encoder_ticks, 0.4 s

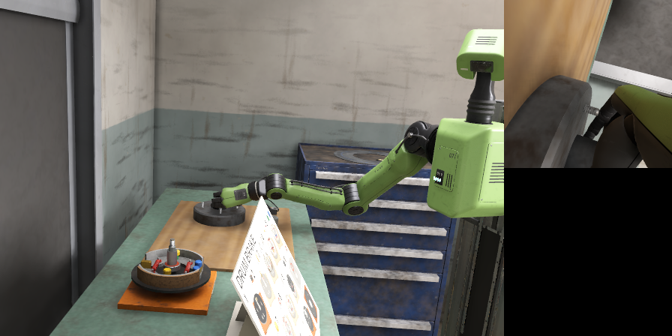R joints 14 40 89 -42 -34, 607 -526 884, 36 -84 -41, 92 39 0, 38, tips 15 1 124, 15 65 126, 6 43 74, -10 40 66. Torso joints 635. Base. Camera 972 1011 1380, -29 -93 -22, -96 28 6
2211,2501,3063,1567,1660,38,15,1,124,15,65,126,6,43,74,-10,40,66,635,0,0,2048

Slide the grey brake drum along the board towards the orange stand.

2211,2501,3063,1567,1660,17,18,44,118,22,31,109,6,43,71,-10,40,63,635,0,0,2048
